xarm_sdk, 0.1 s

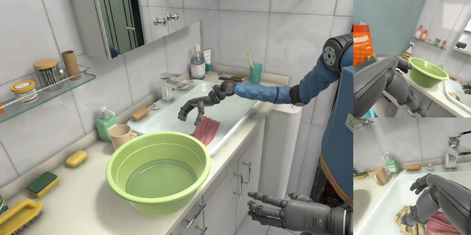R 518 -519 885, 57 49 -66, 65 -76 0, 70, tips 16 3 124, 27 90 125, 6 90 125, -16 90 121. L 403 50 979, 21 -87 -45, -97 -12 -23, 96, tips 17 13 122, 29 -106 123, 6 -107 125, -18 -107 121. Camera 669 493 1533, -8 -85 -53, -99 15 -8
right.set_servo_cartesian([518.4, -518.6, 884.7, -180.0, -48.6, 40.4])
right.set_gripper_position(622)
right.move_thumb(16.5, 3.3, 123.7)
right.move_index(27.5, 89.8, 125.3)
right.move_middle(5.6, 90.3, 124.7)
right.move_ring(-16.5, 90.1, 120.6)
left.set_servo_cartesian([402.5, 50.3, 979.2, -153.0, -59.9, -107.0])
left.set_gripper_position(850)
left.move_thumb(16.8, 12.6, 122.0)
left.move_index(29.1, -105.9, 123.5)
left.move_middle(5.6, -106.9, 124.6)
left.move_ring(-18.0, -107.0, 121.0)

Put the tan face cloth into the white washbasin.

right.set_servo_cartesian([496.3, -520.3, 926.3, -179.6, -49.0, 40.3])
right.move_thumb(16.5, 2.6, 123.5)
right.move_index(27.5, 90.0, 125.3)
right.move_middle(5.6, 90.5, 124.8)
right.move_ring(-16.6, 90.1, 120.6)
left.set_servo_cartesian([402.5, 50.2, 979.2, -152.9, -59.9, -107.1])
